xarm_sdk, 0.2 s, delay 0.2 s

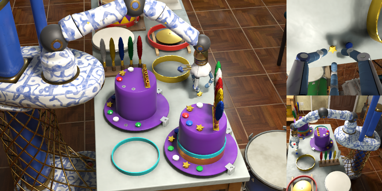R 631 215 54, 3 13 -99, 27 95 13, 43, tips 0 -29 147, 25 14 146, -25 14 147. Base. Camera 685 -1323 1260, -16 75 -64, 98 19 -2
arm.set_servo_cartesian([631.2, 215.3, 54.2, 172.4, -0.5, 164.0])
arm.set_gripper_position(254)
arm.move_thumb(0.0, -29.5, 146.5)
arm.move_index(25.4, 14.4, 146.5)
arm.move_middle(-25.3, 14.5, 146.6)
base.move(0.0, 0.0, 0.0)

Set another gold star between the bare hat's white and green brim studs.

arm.set_servo_cartesian([631.4, 215.4, 31.2, 172.4, -0.4, 164.0])
arm.move_thumb(0.0, -30.3, 146.6)
arm.move_index(25.3, 14.3, 146.5)
arm.move_middle(-25.2, 14.4, 146.7)
base.move(0.0, 0.2, 0.0)
